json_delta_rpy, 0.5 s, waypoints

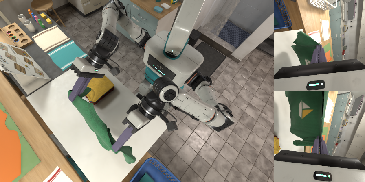R 625 -95 474, 77 0 -64, 64 0 77, 3. L 626 160 474, 77 0 -63, 63 -3 77, 2. Base. Camera 624 208 980, -35 -27 -90, -70 71 7

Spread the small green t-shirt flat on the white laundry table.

{"right": {"position": {"x": 12.2, "y": -1.1, "z": -29.4}, "rotation": {"roll": -0.3, "pitch": 0.9, "yaw": 0.0}, "grip": 0.04}, "left": {"position": {"x": 11.9, "y": -1.3, "z": -28.5}, "rotation": {"roll": 0.1, "pitch": 0.8, "yaw": -0.1}, "grip": 0.02}}
